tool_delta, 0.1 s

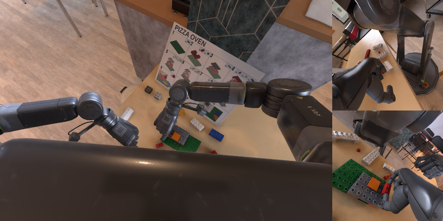R 8 649 177, 0 100 0, -54 1 -84, 16, tips 17 25 107, 18 67 108, 6 45 63, -10 42 56, -22 42 51. L -153 601 119, 0 100 0, -82 0 57, 25, tips 16 -19 106, 16 -75 108, 7 -43 74, -10 -40 66, -22 -39 59. Base. Head 5 66. Camera 693, 0 92 40, 100 0 0

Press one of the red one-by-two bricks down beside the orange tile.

R500500504500500500485t500507497i501491496m500500500r500500500l500500500 L500500500t500500501i500500500m500499500r500500500l500500500 B500500500
